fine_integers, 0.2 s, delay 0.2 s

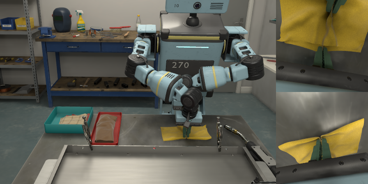R 509 -54 16, -24 -1 -97, 1 -100 1, 4. L 401 -52 15, 19 0 -98, -2 -100 0, 2. Base. Camera 1638 -235 659, -93 -3 -36, -4 100 1
50931,-5366,1601,31094,68,-3797,375,40078,-5243,1506,31235,-272,3060,217,0,0,0

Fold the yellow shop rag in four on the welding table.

50933,-5364,2400,31073,56,-3806,518,39993,-5202,2207,31252,-273,3000,0,0,-17,0
